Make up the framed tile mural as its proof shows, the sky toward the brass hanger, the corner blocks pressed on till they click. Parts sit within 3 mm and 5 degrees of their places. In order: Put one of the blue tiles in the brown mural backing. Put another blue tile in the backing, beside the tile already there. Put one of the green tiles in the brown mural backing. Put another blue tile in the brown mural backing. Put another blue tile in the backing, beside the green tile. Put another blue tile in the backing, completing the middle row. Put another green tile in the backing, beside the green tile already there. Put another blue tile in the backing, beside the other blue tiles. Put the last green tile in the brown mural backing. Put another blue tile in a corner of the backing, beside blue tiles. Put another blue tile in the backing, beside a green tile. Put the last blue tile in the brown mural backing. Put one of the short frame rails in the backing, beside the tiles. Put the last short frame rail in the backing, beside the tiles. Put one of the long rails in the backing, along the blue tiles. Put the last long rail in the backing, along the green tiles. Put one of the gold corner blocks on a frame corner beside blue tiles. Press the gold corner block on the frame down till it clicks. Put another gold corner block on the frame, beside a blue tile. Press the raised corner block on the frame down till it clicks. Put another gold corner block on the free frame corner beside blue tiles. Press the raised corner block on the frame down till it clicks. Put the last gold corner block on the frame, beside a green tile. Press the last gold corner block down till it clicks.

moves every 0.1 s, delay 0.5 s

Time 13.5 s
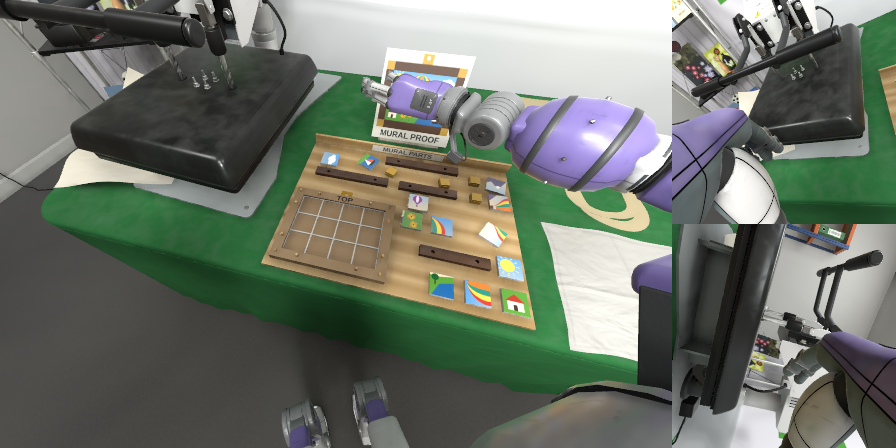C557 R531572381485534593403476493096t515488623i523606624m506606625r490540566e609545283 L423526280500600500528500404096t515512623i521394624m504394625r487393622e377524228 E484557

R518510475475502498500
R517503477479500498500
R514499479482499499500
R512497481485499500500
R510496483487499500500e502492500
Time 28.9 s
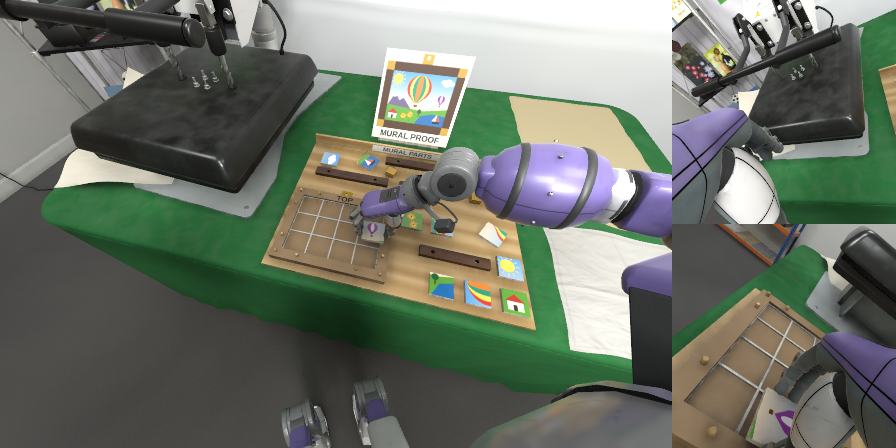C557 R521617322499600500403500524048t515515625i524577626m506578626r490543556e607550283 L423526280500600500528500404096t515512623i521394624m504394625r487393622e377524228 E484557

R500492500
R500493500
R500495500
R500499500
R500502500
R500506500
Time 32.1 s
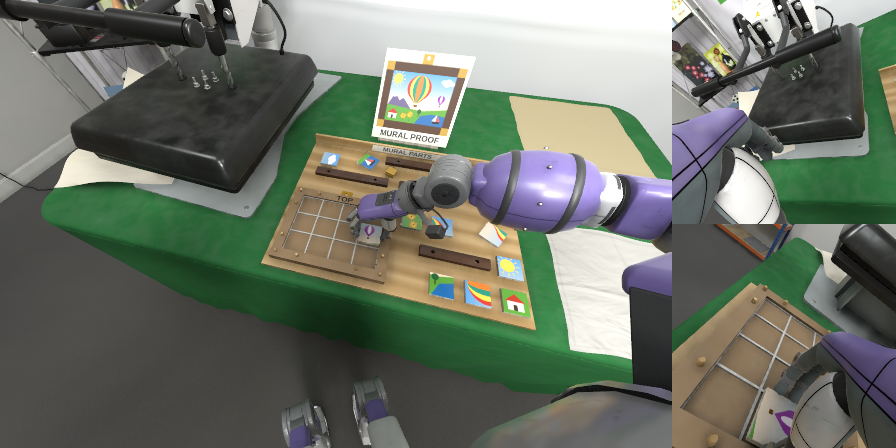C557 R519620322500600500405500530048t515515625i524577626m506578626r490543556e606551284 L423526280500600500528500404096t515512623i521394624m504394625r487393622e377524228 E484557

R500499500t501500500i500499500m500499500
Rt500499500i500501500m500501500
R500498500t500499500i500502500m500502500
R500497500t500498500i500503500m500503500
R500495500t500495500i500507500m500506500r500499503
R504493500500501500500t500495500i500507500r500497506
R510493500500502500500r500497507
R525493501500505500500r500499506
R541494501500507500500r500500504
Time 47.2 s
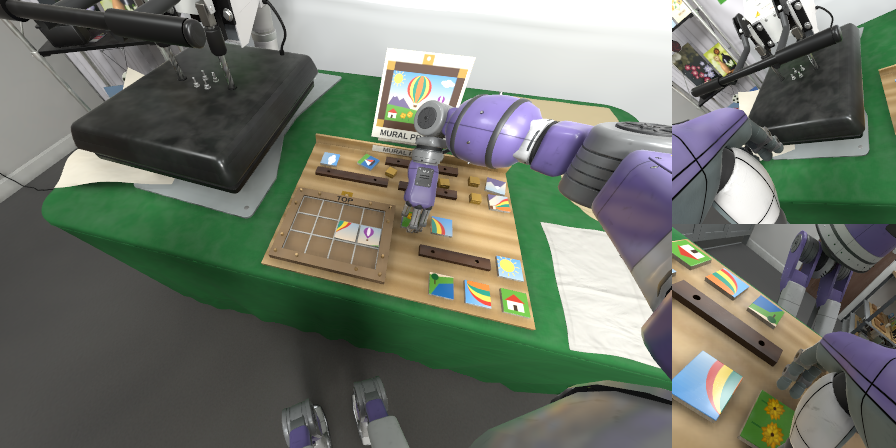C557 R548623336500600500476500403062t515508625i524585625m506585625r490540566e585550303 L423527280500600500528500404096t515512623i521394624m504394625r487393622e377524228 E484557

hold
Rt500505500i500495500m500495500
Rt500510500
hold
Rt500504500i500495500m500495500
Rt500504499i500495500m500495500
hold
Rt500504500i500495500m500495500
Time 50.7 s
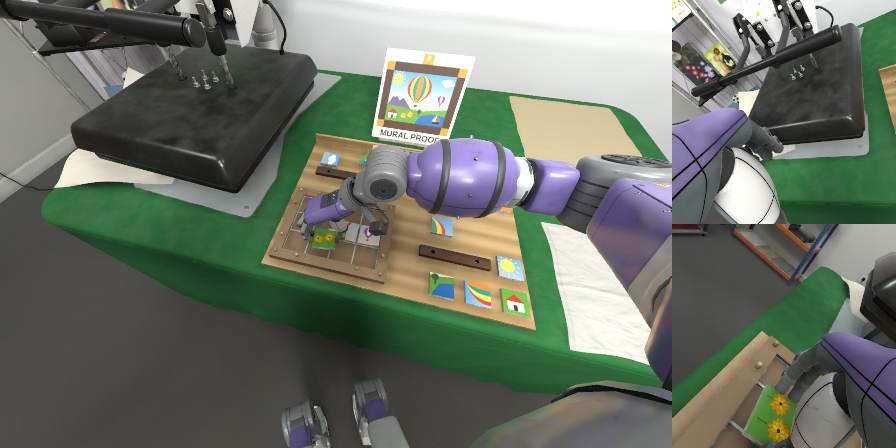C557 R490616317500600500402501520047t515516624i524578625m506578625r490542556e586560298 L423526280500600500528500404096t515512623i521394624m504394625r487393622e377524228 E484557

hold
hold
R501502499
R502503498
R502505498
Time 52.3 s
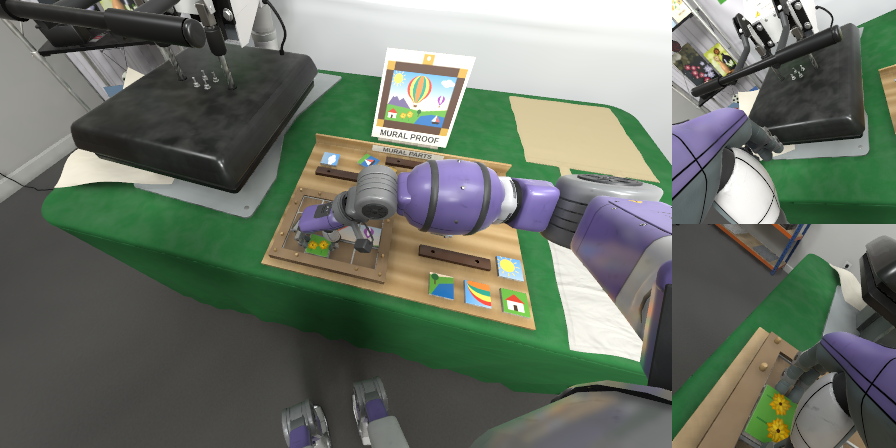C557 R489621316500600500403500524047t516516624i524578625m506578625r490543556e585563297 L423526280500600500528500404096t515512623i521394624m504394625r487393622e377524228 E484557

R500493500t500494500i500506500m500506500r500499505
R504492501r500498506
R510491502r500499506
R526491505r500500505
R541491508r500500504
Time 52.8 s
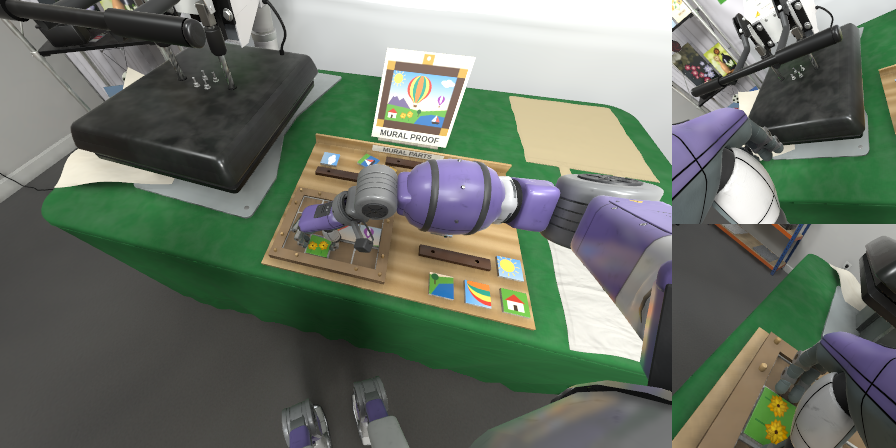C557 R489621316500600500403500524051t515514624i524580625m506580625r490542556e585563297 L423526280500600500528500404096t515512623i521394624m504394625r487393622e377524228 E484557

R556494511
R565497513
R570499514
R570500514
R571501514
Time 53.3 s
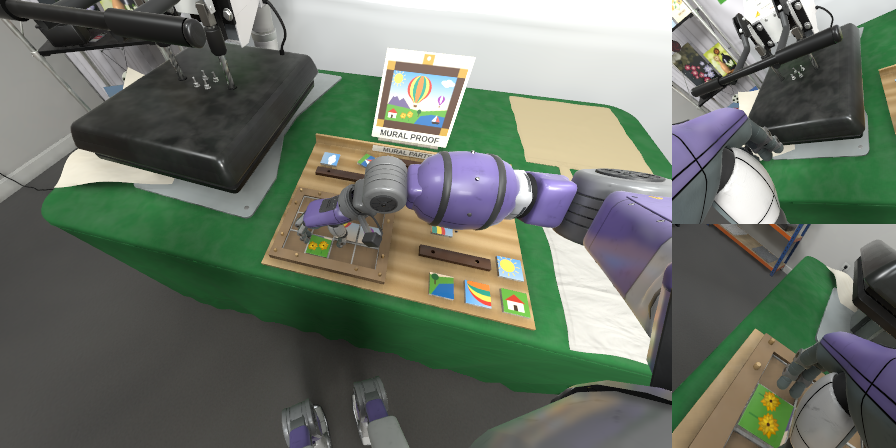C557 R496616317500600500403500524062t515509624i524586625m506585625r490540564e594557294 L423527280500600500528500404096t515512623i521394624m504394625r487393622e377524228 E484557

R568501514
R568501514
R564502512
R554504511
R542506508
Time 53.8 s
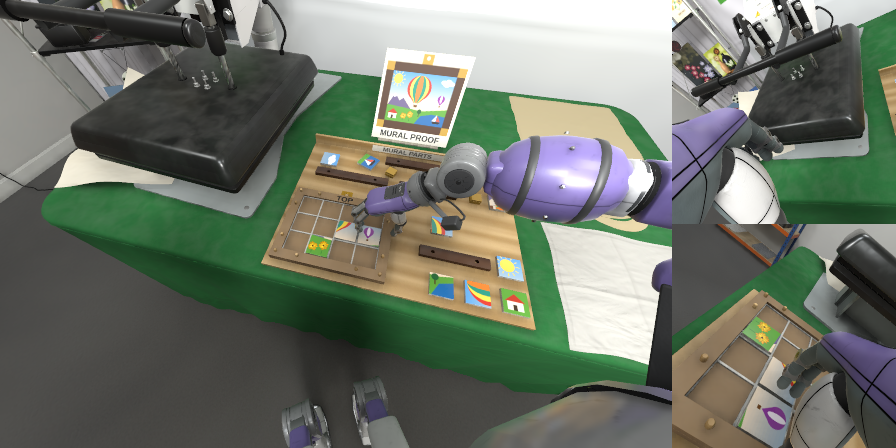C557 R530615324499600501403499524062t515508624i524586625m506585625r490540566e613541279 L423526280500600500528500404096t515512623i521394624m504394625r487393622e377524228 E484557

R525507505
R511507502
R503507500
R500505500
R499503500
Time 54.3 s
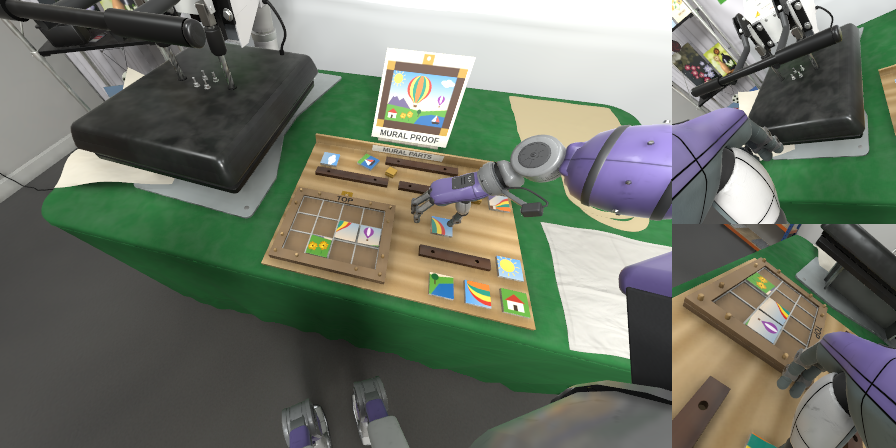C557 R562616331499600500403499524062t515508624i524586625m506585625r490540566e618533271 L423526280500600500528500404096t515512623i521394624m504394625r487393622e377524228 E484557

hold
hold
R500500500
hold
R500505500
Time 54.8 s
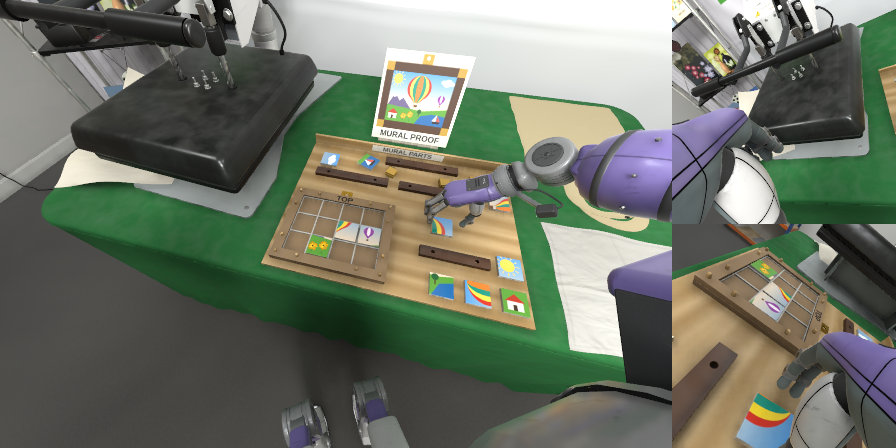C557 R567619331499600500403499524062t515508624i524586625m506585625r490540566e618534271 L423526280500600500528500404096t515512623i521394624m504394625r487393622e377524228 E484557

R500510500
R500513500
R500512501
R500509500
R500505500
R500503500
hold
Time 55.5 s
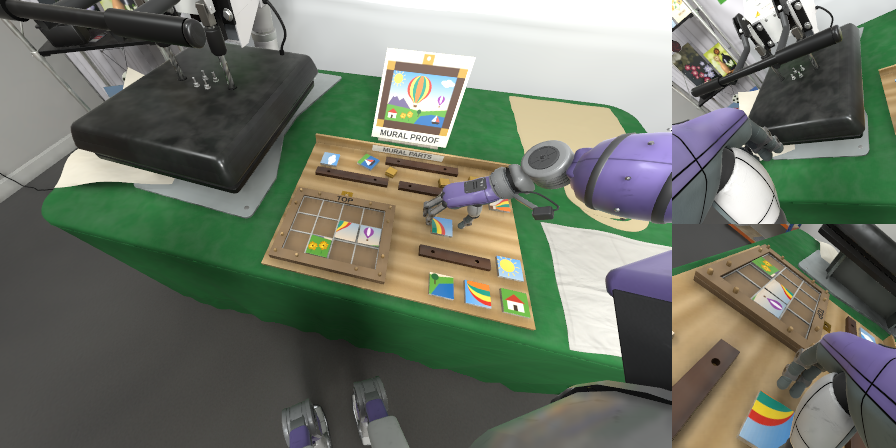C557 R567622331500600500403499524062t515508624i524586625m506585625r490540566e617536272 L423526280500600500528500404096t515512623i521394624m504394625r487393622e377524228 E484557

hold
Rt500505500i500495500m500495500
hold
Ri500495500
Ri500495500m500495500
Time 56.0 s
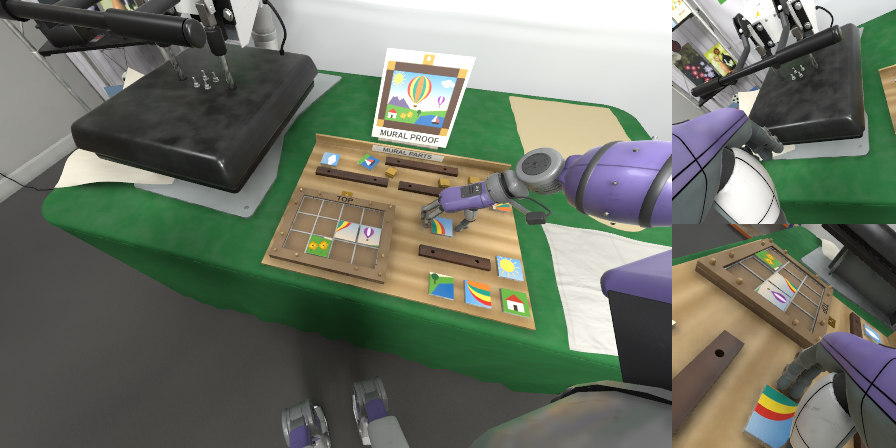C557 R567625332500600501403500524062t515508624i524586625m506585625r490540566e617537273 L423527280500600500528500404096t515512623i521394624m504394625r487393622e377524228 E484557

Rt500506500i500495500m500495500
Rt500501500m500495500
Ri499495500m500495500
Rm500497500
Ri499495500
Ri500499500
Rt500506500i500497500m500498500
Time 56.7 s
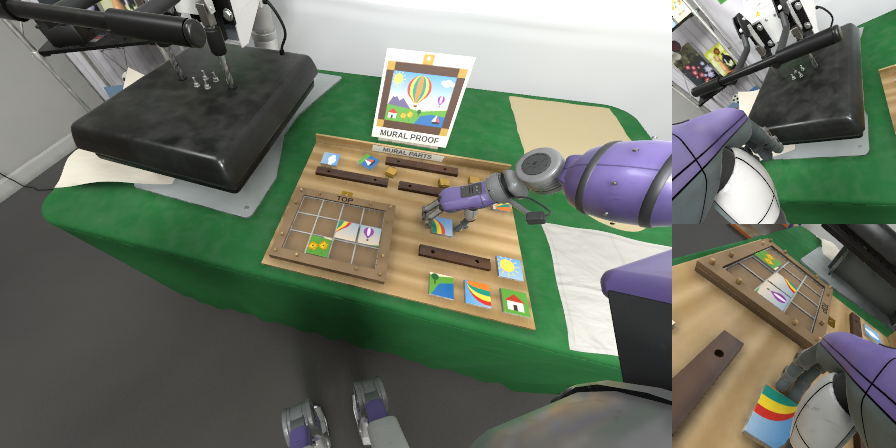C557 R567625332500600501403499524057t515509624i524582625m506580625r490540566e617537273 L423527280500600500528500404096t515512623i521394624m504394625r487393622e377524228 E484557

Rt500511499i499495499m500496499r500501498
Rt501514499i499493499m500495499r500500497
Rm500495499r500500497
R500500500t501514499i500495500m500494499r500500497
R499495499m500493499r500500497
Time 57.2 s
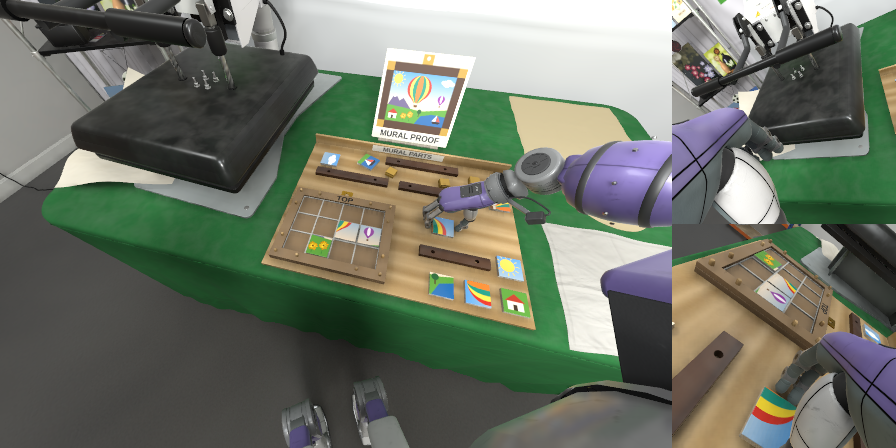C557 R567625332499600501403499524056t515508624i524581626m506576625r490540566e617537273 L423527280500600500528500404096t515512623i521394624m504394625r487393622e377524228 E484557

R499488500t500513499i500496500m500492498
R498483500500501500500t500512499m499491498r500501497
R489482502
R474484504
R456488507m500492498r500501498e492508515
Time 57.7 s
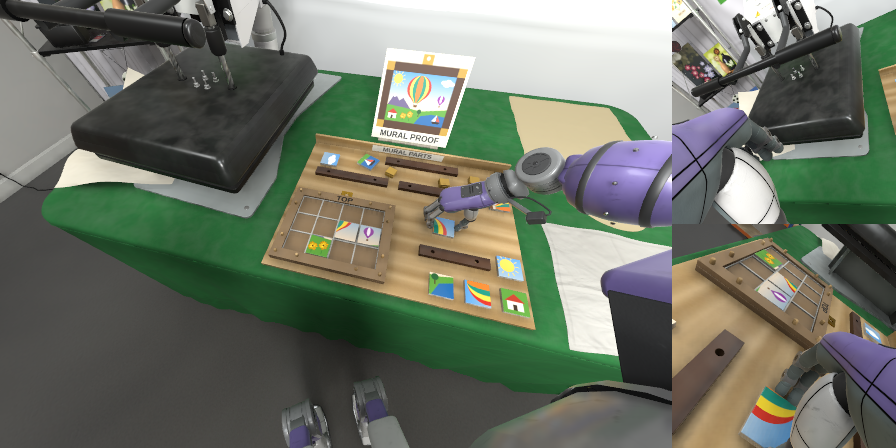C557 R567625332500600500403500524048t515513624i523576625m507575625r490540562e617537272 L423526280500600500528500404096t515512623i521394624m504394625r487393622e377524228 E484557

R440491509500499500500
R433495510
R431498510t499512499r500501499
R432500510
R433501510
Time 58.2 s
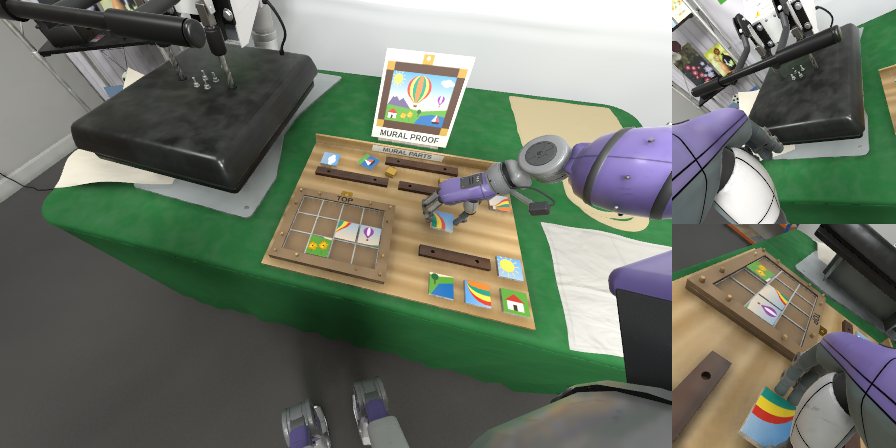C557 R559617333500600500403500525048t515513624i524576625m506574625r490542558e616536274 L423526280500600500528500404096t515512623i521394624m504394625r487393622e377524228 E484557

R441503508e464517530
R456504506
R473505504
R489507502
R498506501
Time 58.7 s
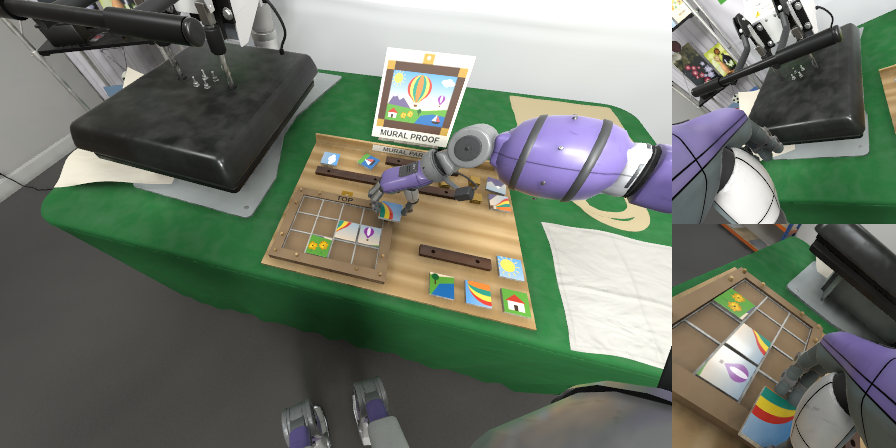C557 R525615338500600500403500524048t515513624i524576625m506574625r490543556e602548291 L423526280500600500528500404096t515512623i521394624m504394625r487393622e377524228 E484557

R501505500
R501504500
hold
hold
hold
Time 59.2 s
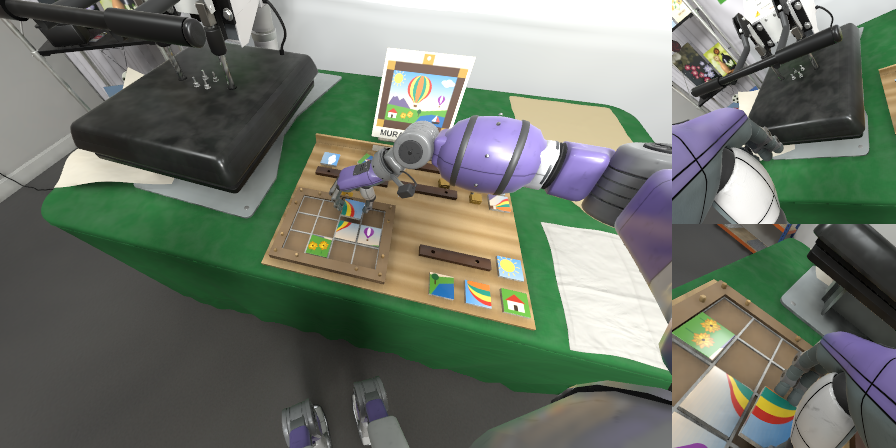C557 R508618340500600500403500524048t515512624i524576625m506574625r490543556e592553297 L423526280500600500528500404096t515512623i521394624m504394625r487393622e377524228 E484557

R500502500500498500500
R499503500500496500500
R499505500
R500505500
R500504500
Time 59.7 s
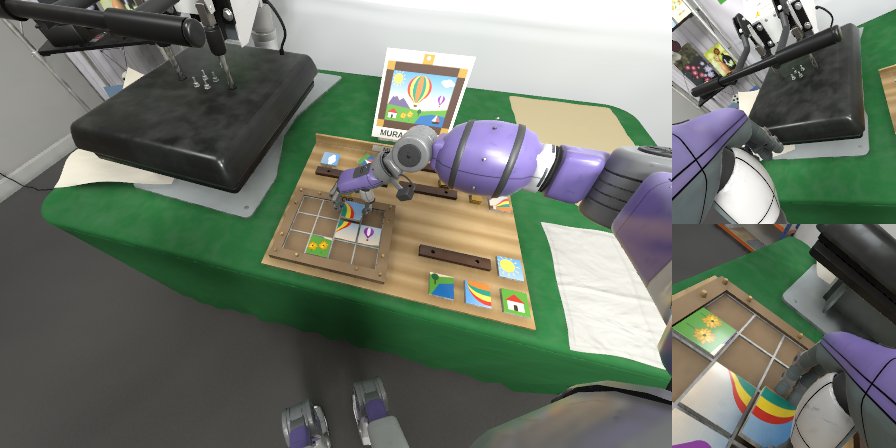C557 R509619340500600500403500524048t515512624i524576625m506574625r490543556e592553297 L423526280500600500528500404096t515512623i521394624m504394625r487393622e377524228 E484557

hold
R500500500
hold
Rt500509500i500498500m500494499
Rt500503500i500499500m500498500
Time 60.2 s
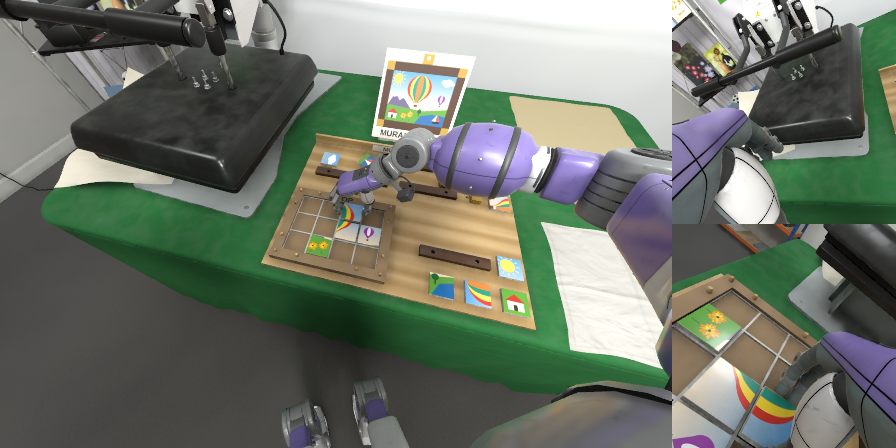C557 R509621340500600500402500521048t515512624i524576625m506574625r490543556e592554297 L423526280500600500528500404096t515512623i521394624m504394625r487393622e377524228 E484557

R500499500t500499500i500501500m500501500
Rt500499500i500501500m500501500
R500498500t500498500i500502500m500502500
R500496500t500497500i500504500m500504500r500500501
R500494500t500495500i500508500m500510500r500498504
R502492500500501500500t500498500i500507500r500497506
R505490501500504500500r500498507
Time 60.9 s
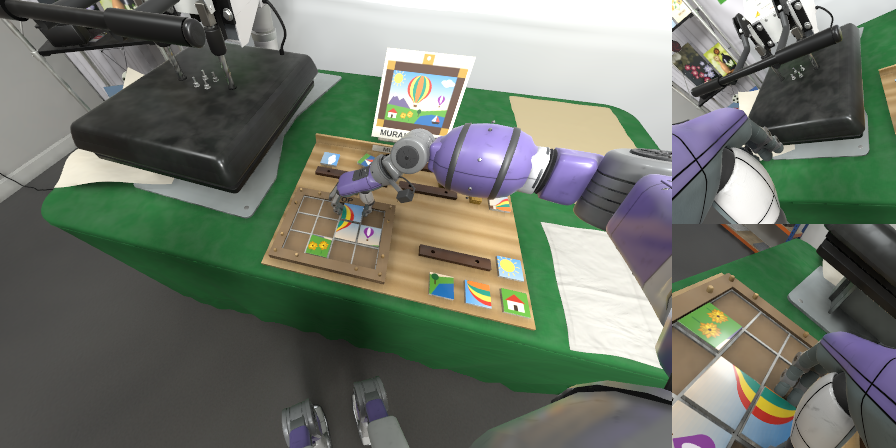C557 R508621340500600500402500521050t514511624i524577625m506576626r490543556e592554297 L423526280500600500528500404096t515512623i521394624m504394625r487393622e377524228 E484557

R512490501500510500500r500499505
R520492502500518500500r500500504
R532495503500529500500
R543497504500538500500t501500500
R551499505500545501500
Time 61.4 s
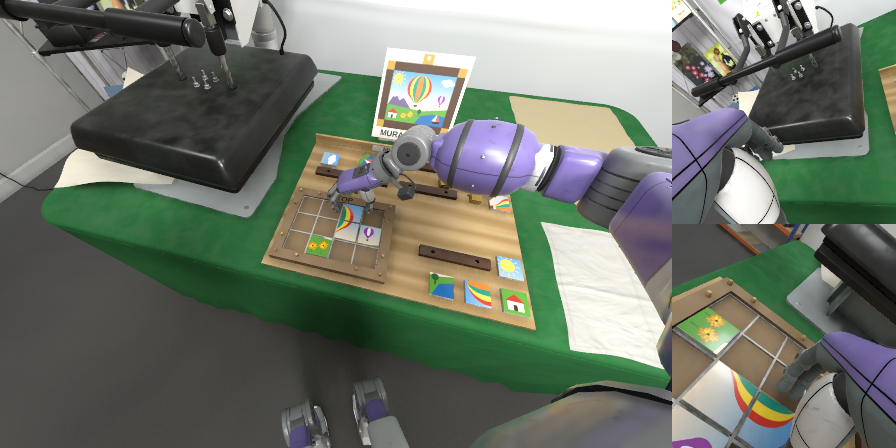C557 R509618340500600500402500522062t514507625i524584625m506585626r490541561e593552297 L423526280500600500528500404096t515512623i521394624m504394625r487393622e377524228 E484557

R556499505500550501500
R559500506500553500500
R559500507500554500500
R559500507500554500500e509492490
R560500507500554500500e505493495
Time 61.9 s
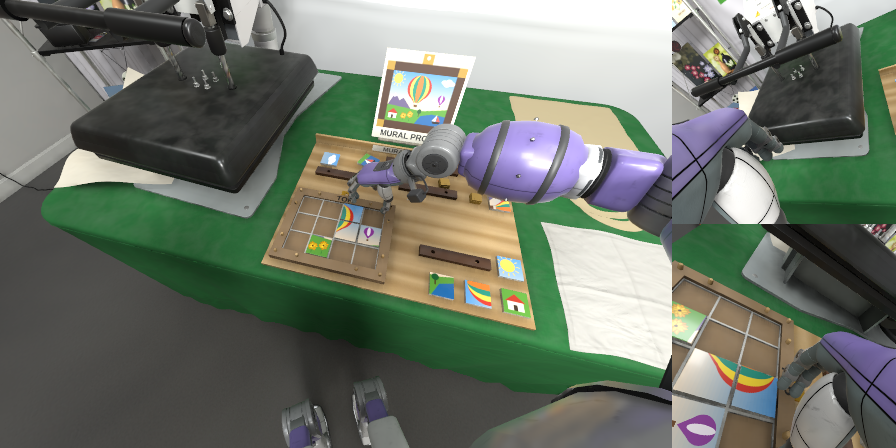C557 R524615342500600500423500564063t515508625i524585625m506586626r490540566e606548286 L423526280500600500528500404096t515512623i521394624m504394625r487393622e377524228 E484557

R561500507500554500500
R560501506500553499500
R560501506499554499500
R560501506499554500500
R560501505499554500500
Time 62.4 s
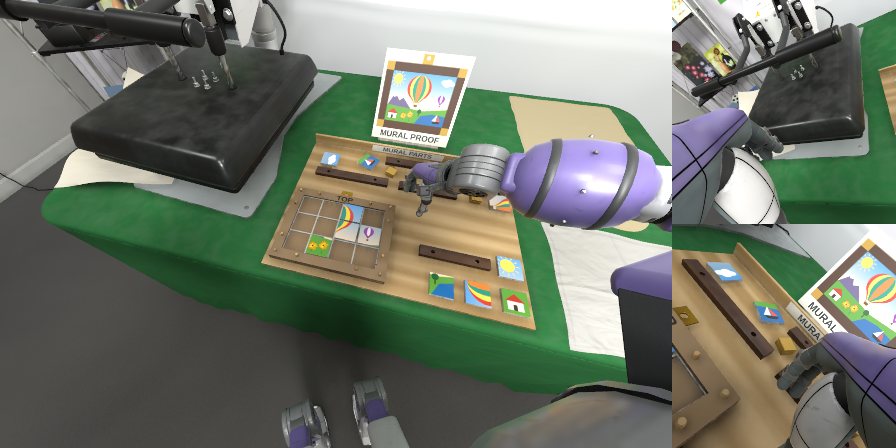C557 R555615345500600500507500600063t515508625i524585625m506586626r490540566e613543278 L423526280500600500528500404096t515512623i521394624m504394625r487393622e377524228 E484557

R557501505499551499500
R551502505499547499500e488508514
R543503504499540500500
R532504503500530500500
R521506501500520500500
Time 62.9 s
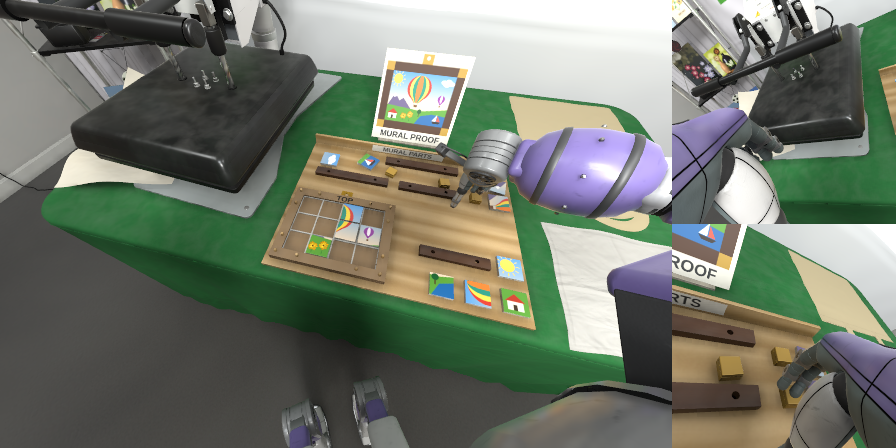C557 R586615348499600501585500553063t515508625i524585625m506586626r490540566e611545279 L423526280500600500528500404096t515512623i521394624m504394625r487393622e377524228 E484557

R511507501500510500500
R504507500500504500500
R500507500
R500506500
hold
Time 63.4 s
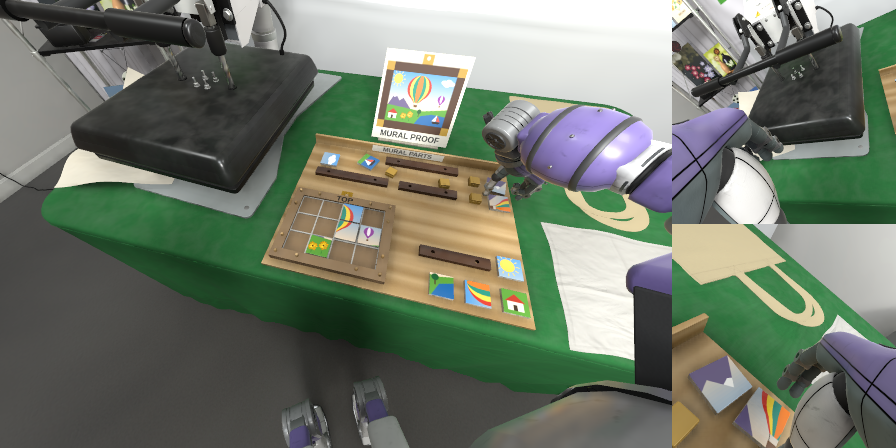C557 R609616350500600500599500485063t515508625i524585625m506586626r490540566e606549285 L423526280500600500528500404096t515512623i521394624m504394625r487393622e377524228 E484557

hold
hold
hold
R500505500
R499510501
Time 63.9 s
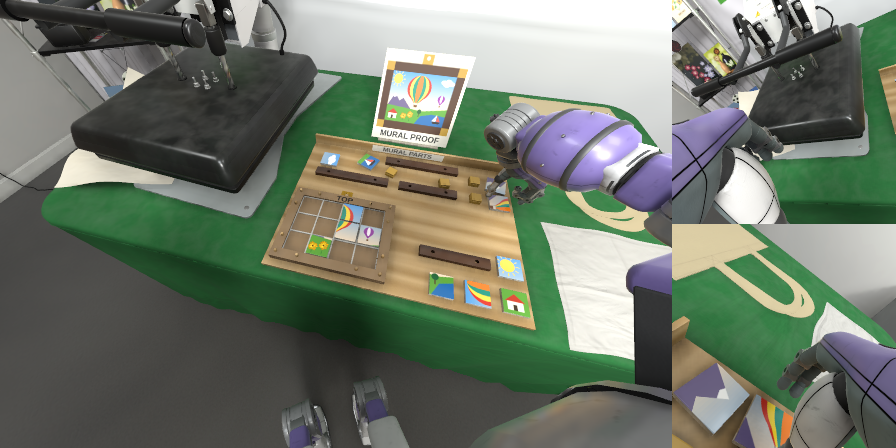C557 R611620350500600500598500479063t515508625i524585625m506586626r490540566e605551286 L423526280500600500528500404096t515512623i521394624m504394625r487393622e377524228 E484557

R499513500
R500512500
R500509500
R500505500
R500502500
hold
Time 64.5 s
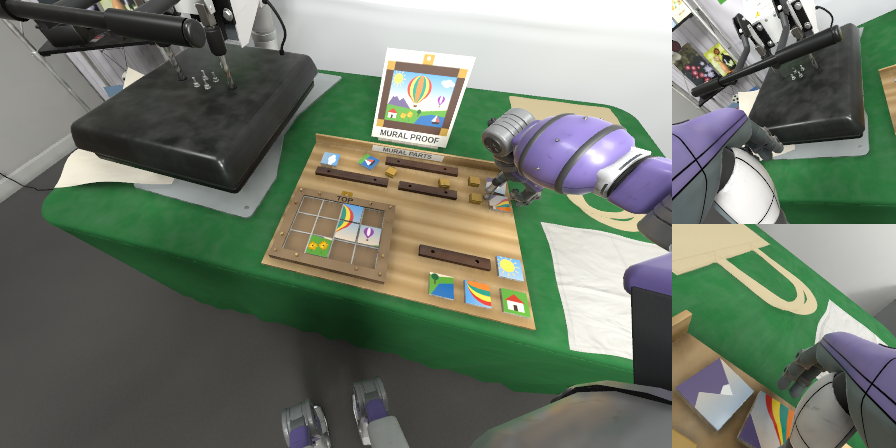C557 R610623350500600500598500479063t515508625i524585625m506586626r490540566e604552286 L423526280500600500528500404096t515512623i521394624m504394625r487393622e377524228 E484557

Rt500501500
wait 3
R500502500m500499500
hold
Rm500499499
hold
hold
Rt500506500i500495500m500494500
R500502499499500499500t500510500m500490500
Ri500495500m500500501
Rt500505500i500501500m500501500
Rt500505500i500501500
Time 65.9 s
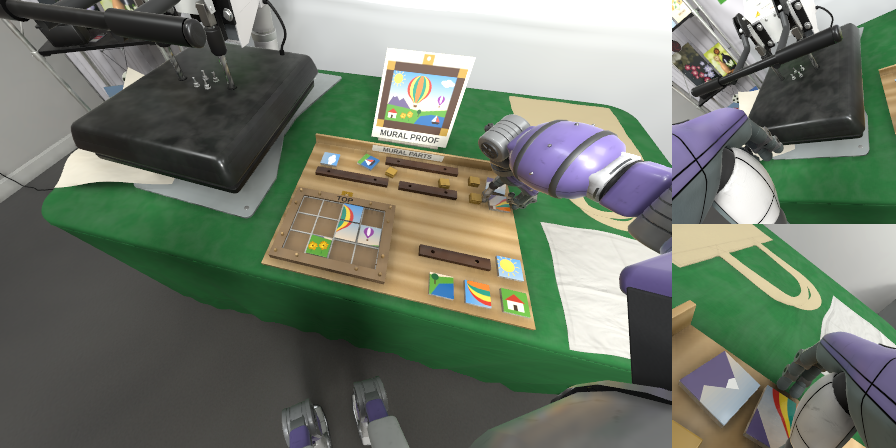C557 R611625351499600501598501479062t515508624i524584625m506586625r490540566e603553286 L423526280500600500528500404096t515512623i521394624m504394625r487393622e377524228 E484557

hold
Rt500504500
hold
Rt500504500
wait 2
Rt501500500
Rt501505500i500497500m500497500r500500499
Rt501507500i500496500m500496500r500500497
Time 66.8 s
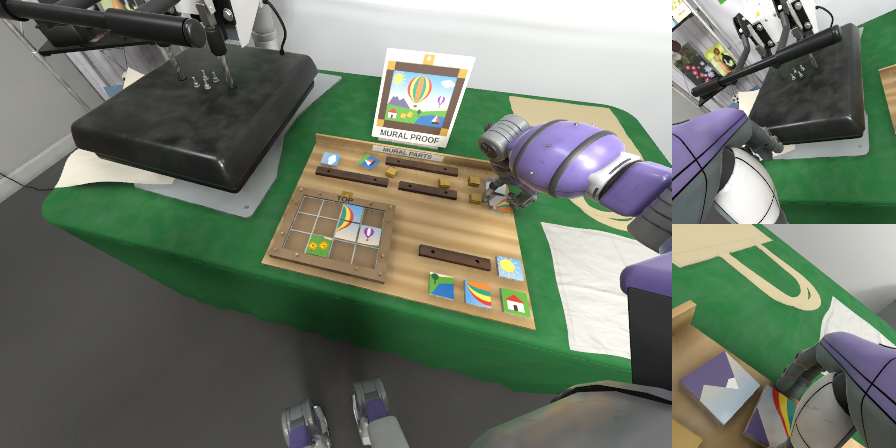C557 R611625351500600500598500479058t515512624i524583625m506586625r490540566e603553287 L423526280500600500528500404096t515512623i521394624m504394625r487393622e377524228 E484557

R500500500
R500495500r500500497
R500489500t500507499m500496499r500500497
R500483500t500507499i499495500m500495499
R496482499500498500500t500508498i499494499m500495499r500501497
R489483498500496500500t500508499i500494499m500494499
R486488497500495500500t500496501i501499500m500497501r500500506
R490495498500496500500r500499506
Rr500499506
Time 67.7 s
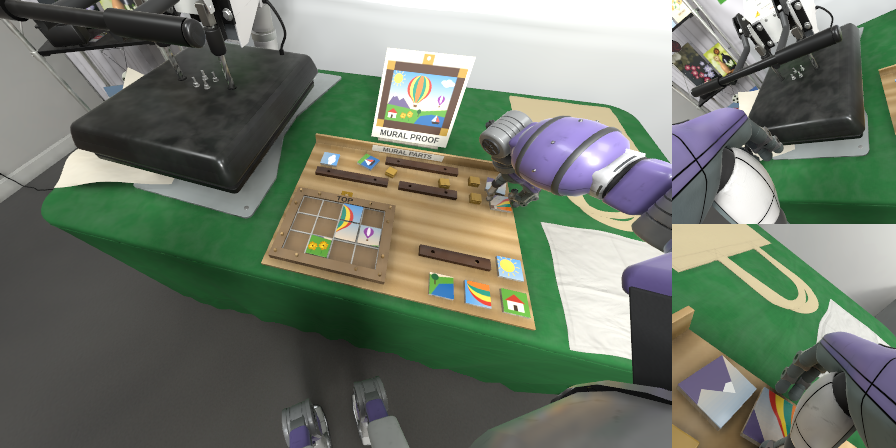C557 R610621351500600500598500479045t515520624i524579625m506581625r490540561e604552286 L423526280500600500528500404096t515512623i521394624m504394625r487393622e377524228 E484557

hold
Rt500498500
R502499500500501500500t500493500i500506500m500506500
R505498501500502500500t500490500i500510500m500510500
R509498501500503500500
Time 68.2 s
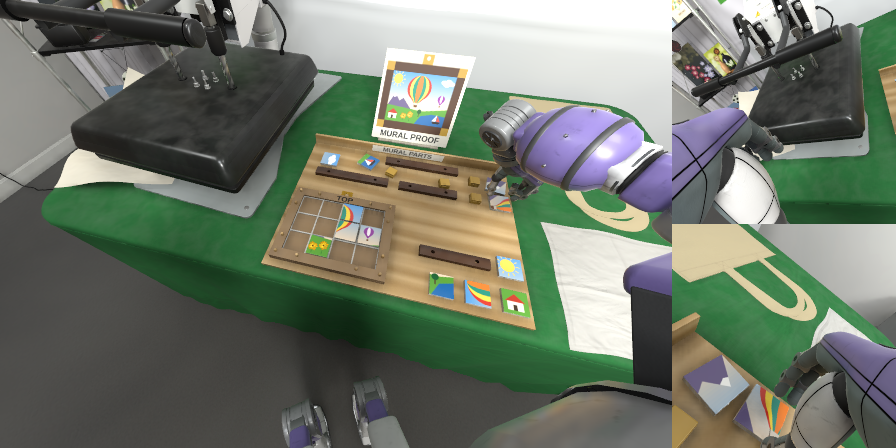C557 R606616350500600500599500485042t515519624i524575625m506576626r490540565e606550285 L423526280500600500528500404096t515512623i521394624m504394625r487393622e377524228 E484557

R511499501500504500500
R510502501500504500500
R506506501500503500500t500499500
R503509501
R501510501
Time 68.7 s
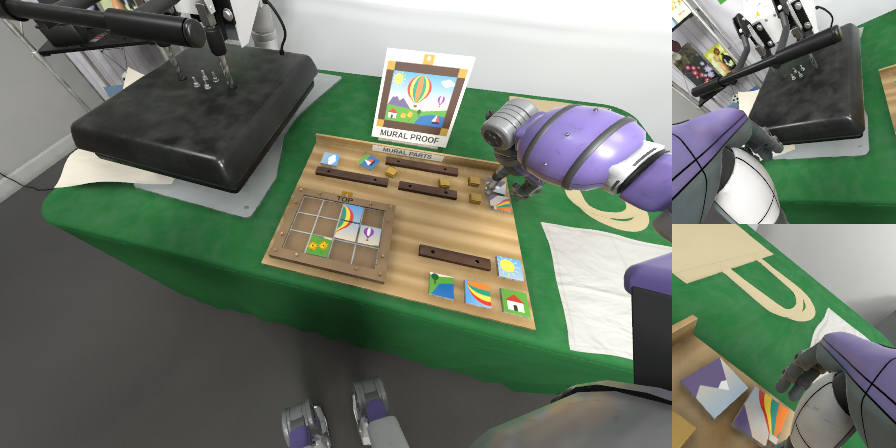C557 R608616350500600500599500483059t515510625i524584625m506584626r490540566e606549285 L423526280500600500528500404096t515512623i521394624m504394625r487393622e377524228 E484557

R500508500
hold
hold
hold
hold
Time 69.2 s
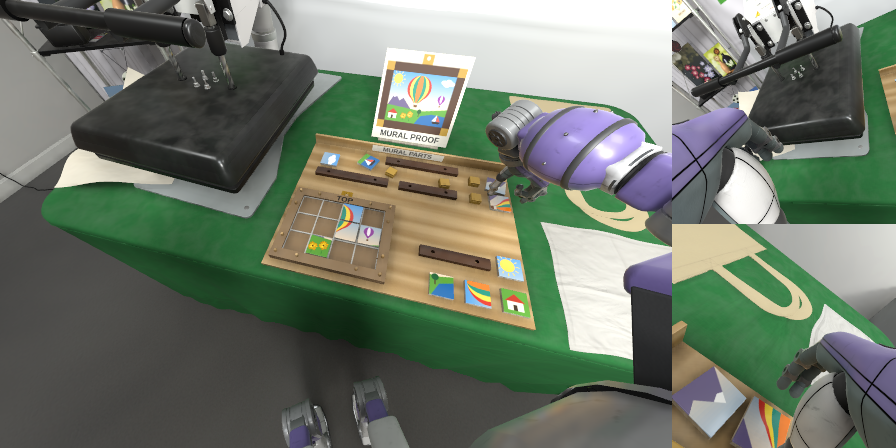C557 R611619350500600500598500479062t515508625i524585625m506586626r490540566e605551286 L423526280500600500528500404096t515512623i521394624m504394625r487393622e377524228 E484557

hold
R500500501
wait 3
R500505500
R500510500
R500513499500500501500
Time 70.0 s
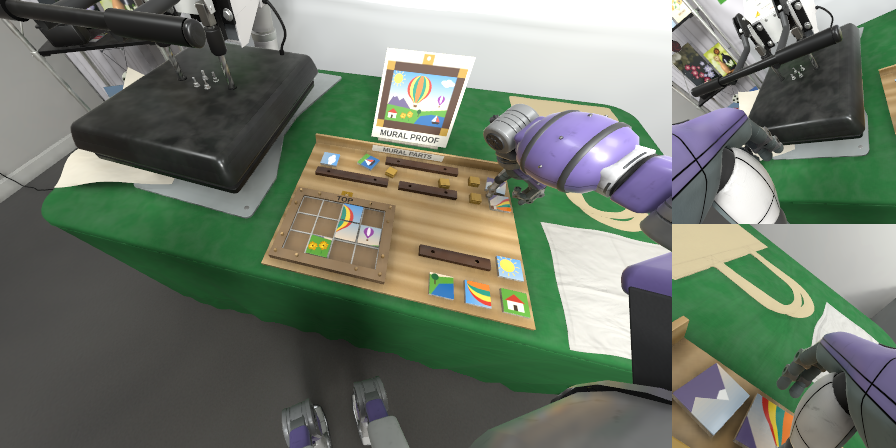C557 R611620350500600500598500479062t515508625i524585625m506586626r490540566e605551286 L423526280500600500528500404096t515512623i521394624m504394625r487393622e377524228 E484557

R500512500
R500508500
R499505500
R500502500
hold
hold
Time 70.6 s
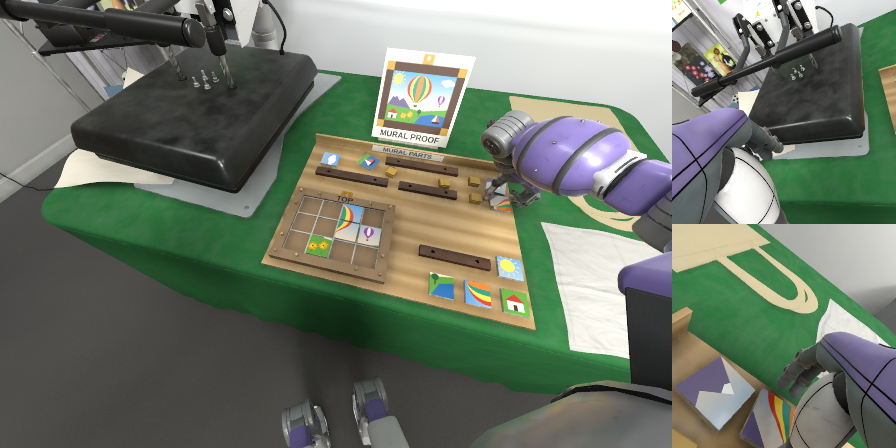C557 R611624350499600500598501479062t515508625i524585625m506586626r490540566e604553286 L423526280500600500528500404096t515512623i521394624m504394625r487393622e377524228 E484557

R500502500
hold
R500503500
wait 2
Rt500503500i500497500m500497500
Rt500508500i500495500m500495500
Rt500505500i500495500
Ri500495500m500495500
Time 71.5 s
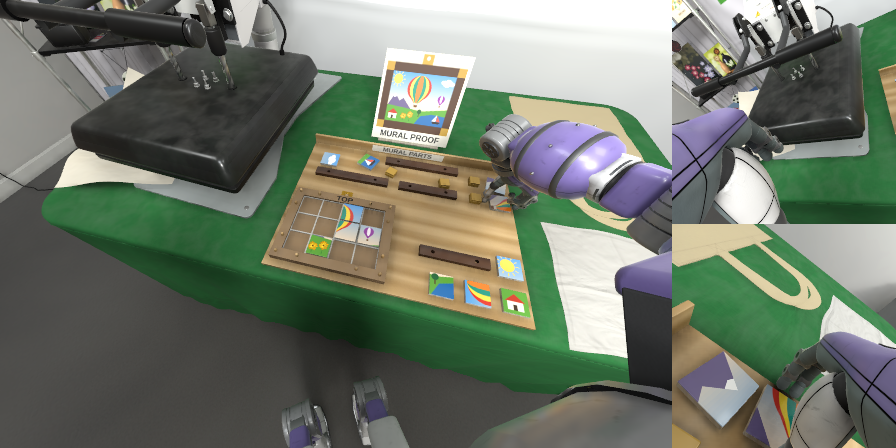C557 R611625351499600500598501479063t515508624i524585625m506586626r490540566e603554286 L423527280500600500528500404096t515512623i521394624m504394625r487393622e377524228 E484557

Ri499500500m500495500
Rm500495500
Rt501500500m500494500
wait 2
Rt500501500m500494499
hold
Rm500497499
Rt500505500i500498500r500500499
Rt501510500i500496500m499495499r500500497
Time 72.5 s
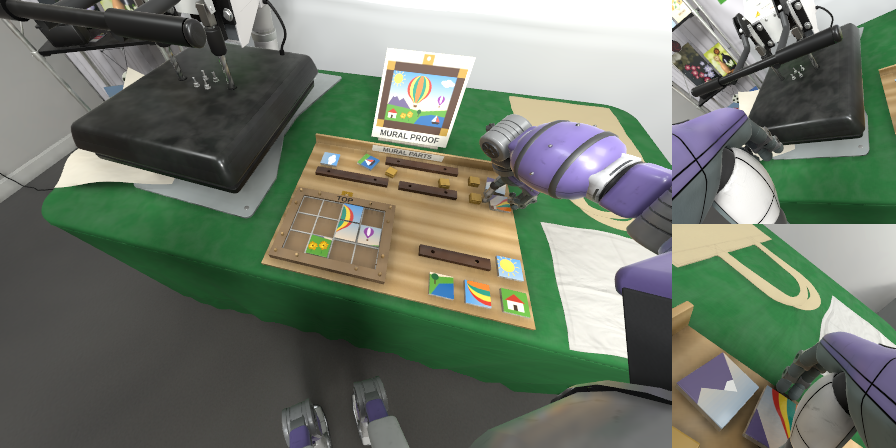C557 R611625351499600500598501479059t515508624i523582625m507583626r490540566e603554286 L423526280500600500528500404096t515512623i521394624m504394625r487393622e377524228 E484557

R499502500t501513500i500494500m499492499
R499497500r500500497
R499492500r500500497
R498485500
R498480499t500510498i500492499m500493499r500500497
R493481498500498499500t500511498r500501497
R484485498500494500500
R469490496500489500500t501512498r500501497
R455494493500483500500
